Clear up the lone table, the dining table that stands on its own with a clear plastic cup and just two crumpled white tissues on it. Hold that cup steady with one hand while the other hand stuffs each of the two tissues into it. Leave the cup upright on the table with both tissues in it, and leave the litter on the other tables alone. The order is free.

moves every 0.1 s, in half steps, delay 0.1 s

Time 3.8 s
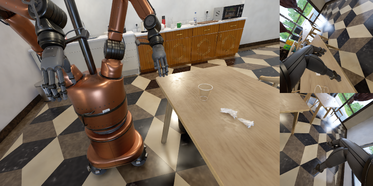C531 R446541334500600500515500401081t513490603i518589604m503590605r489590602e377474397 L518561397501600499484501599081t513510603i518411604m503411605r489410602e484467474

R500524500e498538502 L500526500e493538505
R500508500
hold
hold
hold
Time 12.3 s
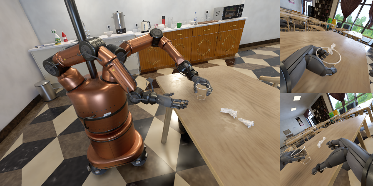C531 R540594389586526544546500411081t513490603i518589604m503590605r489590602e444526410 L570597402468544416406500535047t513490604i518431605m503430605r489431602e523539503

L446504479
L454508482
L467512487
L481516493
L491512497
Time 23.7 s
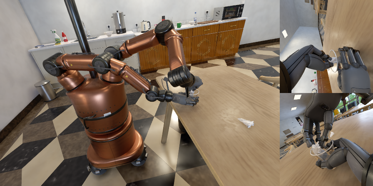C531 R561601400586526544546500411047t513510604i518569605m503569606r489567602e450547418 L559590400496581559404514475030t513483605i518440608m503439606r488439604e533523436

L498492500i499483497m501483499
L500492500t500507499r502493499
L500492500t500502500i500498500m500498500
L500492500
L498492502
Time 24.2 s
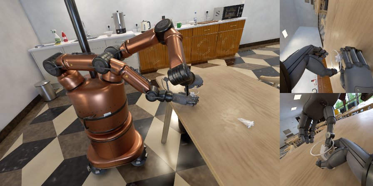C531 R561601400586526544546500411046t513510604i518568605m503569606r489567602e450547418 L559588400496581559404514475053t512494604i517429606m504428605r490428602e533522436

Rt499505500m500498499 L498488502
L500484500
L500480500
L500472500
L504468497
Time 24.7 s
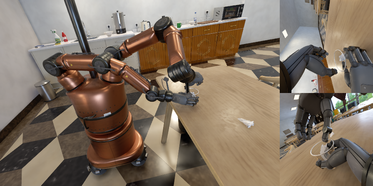C531 R561601400586526544546500411046t513510604i518568605m503568605r489567602e450547418 L560582400496581559404514475052t512493605i517429606m504428605r490428602e532519437

L519482480489498498500
L537500465477496496500
L545508456470496493500
L547510455466496492500
L547510453464496492500
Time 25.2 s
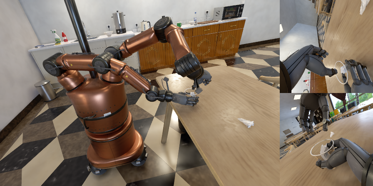C531 R561601400586526544546500411046t513510604i518568605m503568605r489567602e450547418 L569583391499591542406513469052t512493605i517429606m504428605r490428602e533521437

L549510455464496492500
L549510455464496492500e503512495
L547510457466494492500e503514495
L547510455466494492500
L547512455464496492500
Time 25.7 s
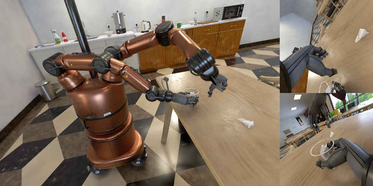C531 R561601400586526544546500411046t513510604i518568605m503568605r489567602e450547418 L584586376506600508409509460052t512493605i517429606m504428605r490428602e534526435

L547516455464496492500
L545516456464496492500
L545518456466496492500
L543518458468496491500
L536516463470496493500
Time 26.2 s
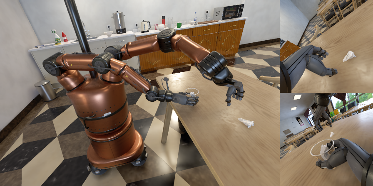C531 R561601400586526544546500411046t513510604i518568605m503568605r489567602e450547418 L595591365513597481411503455052t512493605i517429606m504428605r490428602e535534433

L529512470475496494500
L518506485
L505502495496500499500
hold
hold
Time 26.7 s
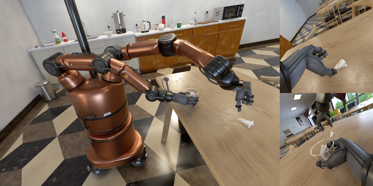C531 R561601400586526544546500411046t513510604i518568605m503568605r489567602e450547418 L600593361516594470412500453052t512493605i517429606m504428605r490428602e535538432

L502522498t500499500i500499500r500503500
L503546493t500495500i500502500m500501500
L505554491t500497500i500503500m500503500
L505550493t500496500i500502500m500502500
L503540493t500499500i500501500m500502500
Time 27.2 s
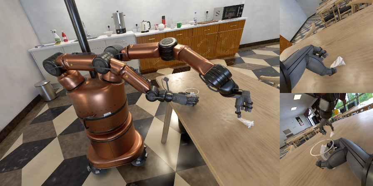C531 R561601400586526544546500411046t513510604i518568605m503568605r489567602e450547418 L601603360516594470412500453047t513490605i517431606m504430605r490431602e535544429

L501528494t500496500i500502500
L500514498t500501500i500501500
Lt500501500
hold
hold
L500502498t500495500i500505500m500505500r500505500
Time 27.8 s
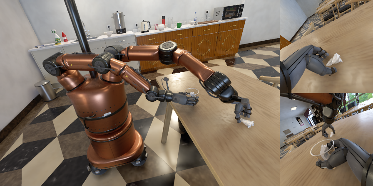C531 R561601400586526544546500411046t513510604i518568605m503568605r489567602e450547418 L601607359516594470412500453046t512490605i517432606m504431605r490431602e534547428

L499506496
L499504496i500505500m500505500r500505500
L499500496t500496500i500506500m500505500r500505500
Lt500496500i500506500m500505500r500505500
Lt500496500i500506500m500505500r500506500
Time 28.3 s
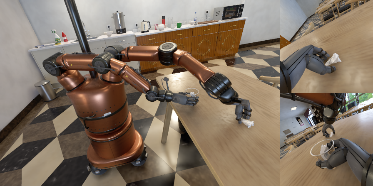C531 R561601400586526544546500411046t513510604i518568605m503568605r489567602e450547418 L601608358516594470412500453032t513484605i517440606m504438605r490438603e534548427

Lt500496500i500506500m500505500r499506500
Lt500495500i500506500m500505500r499506500
Lt500495500i500506500m500505500r500506500
Rt498505500i499498500m500499500r501499500 Lt500495500i500507500m500505500r500506500
Lt500495500i500507500m500505500r500506500
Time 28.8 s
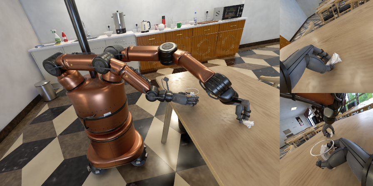C531 R561601400586526544546500411046t512510605i517568605m503568605r490567602e450547418 L601608358516594470412500453016t513477605i517450606m504446605r489448603e534548427

Lt500495500i500507500m500505500r500506500
Lt500495500i500507500m500505500r500506500
Lt500494500i500508499m500505500r500506499
Lt500494500i500508498m500505500r500506499
Lt500493500m500506500r500506500
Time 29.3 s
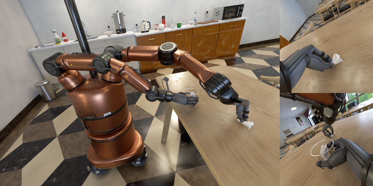C531 R561601400586526544546500411046t512510605i517568605m503568605r490568602e450547418 L601608358516594470412500453003t512471605i518458605m504454606r489457602e534548427

Lt500492499m500506499r500505500
L500496500t500491499m500506499r500504500
L500476500t500491499m500506499
Rt500505500m500499500 L498452500t501493498i500503499m500501499
L497434505507500503500t501489496i499506498m500501499
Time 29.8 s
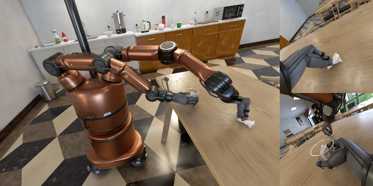C531 R561601400586526544546500411046t512510605i517568605m503568605r490568602e450547418 L601603358516594470412500453000t512466606i518460605m504460605r489461602e534545427

L495426507517500507500m500501499
L489428508524502512500i499506498
L488436510527502514500
L492460510520502509500t502495499i500501500m500501500r500496500
L496484503t502495499i500499500
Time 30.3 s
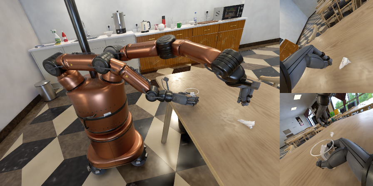C531 R561601400586526544546500411046t512510605i517568605m503568606r490568602e450547418 L598586361507599488411501455000t511466605i518460605m503459605r489460602e531537421

Lt502496499m500500499
Lt502497499i500499500m500500499
hold
Lt502495499
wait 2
Lt501496498
hold
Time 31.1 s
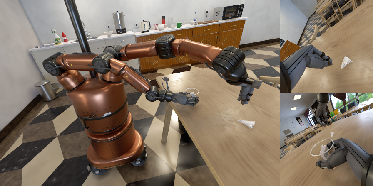C531 R561601400586526544546500411046t512510605i517568605m503568606r490568602e450547418 L598586361507599488411501455000t511466605i518460605m503458605r489458602e531537421

Rt501505500i501497500r499499500
Lt501495498m500501500
Lt501494498i501500500
hold
Li500499500
Lt501495499
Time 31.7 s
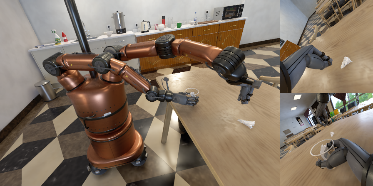C531 R561601400586526544546500411046t513510605i518568605m503568606r489568602e450547418 L598586361507599488411501455000t511466605i518460605m503458605r489458602e531537421

hold
Li500499500
Lt501496499
Li501498501
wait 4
Li499501499
hold
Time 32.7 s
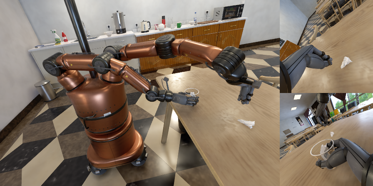C531 R561601400586526544546500411046t513510605i518568605m503568606r489568602e450547418 L598586361507599488411501455000t511465605i519458606m503458605r489458602e531537421

Lt501495499i499502499
Lt501494498
hold
Rt499505500r501499500 L500506500498498498500t500501500i500497501m500496501r500495501
L500514500493496497500t500515501i501484501m500485501r500483501
L502520498491494495500t500525500i501479500m499477500r499475500
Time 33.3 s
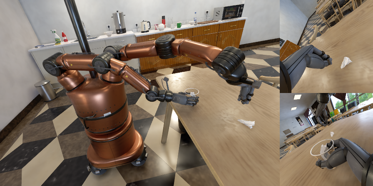C531 R561601400586526544546500411046t513510605i518568605m503568606r490568602e450547418 L598587361508599487411501454000t511465604i518456606m503456606r489455603e532538422

L501524496489494496500t501524500i500478500m500482500r500480499e503504508
L501530496487494494500i499485499m500486499r501489499
L504532497486492492500r501495499
L504536497486492492500
L503536495484492493500r500498500
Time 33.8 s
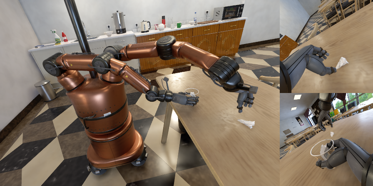C531 R561601400586526544546500411046t512510605i518568605m503568606r490568602e450547418 L600596359515596476415500448046t512490605i518431606m503432605r490432602e533541424

L503534495489494494500
L503530495
L503526493
L503524495
L504522497
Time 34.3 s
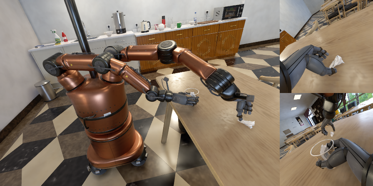C531 R561601400586526544546500411046t512510605i518568605m503568606r490568602e450547418 L601604358519594472416500445047t512491605i518431605m503432605r490431602e533546423

L502520498498500500500
Rt501505500 L500516498
L502510498
L500506498
hold
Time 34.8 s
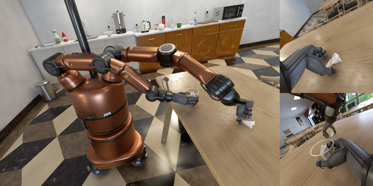C531 R561601400586526544546500411046t513510605i518568605m503568606r490568602e450547418 L601608357519594471416500445047t512491605i518431605m503432605r490430602e532549422

hold
hold
L500504500t501495500i500505500m500505500r500505500
L502506498
Lt500495500i500505500m500505500
L499506496t500495500i500505500m500505500r500505500
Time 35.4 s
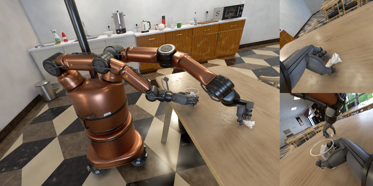C531 R561601400586526544546500411046t513510605i518568605m503568606r490568602e450547418 L602608357519594472416500445038t513486605i518435606m503436605r490432602e532549422

L499506496t500496500i500505500m500505500
Lt500496500i500506500m500505500
Lt500495500i500506500m500505500r499505500
Li500506500m500505500
Lt500495500i500506500m500505500
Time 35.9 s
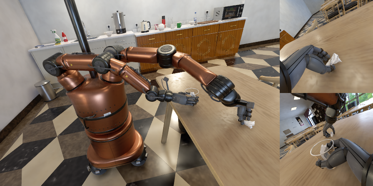C531 R561601400586526544546500411046t513510605i518568605m503568606r490568602e450547418 L602608357519594472416501445023t513480605i518445606m503445605r490435602e532549421

Lt500495500i500506500m500505500r500499500
Lt500495500i500506500m500505500
Lt500495500i500506500m500505500
Lt500495500i500507500m500505500
Lt500494500i500507500m500505500
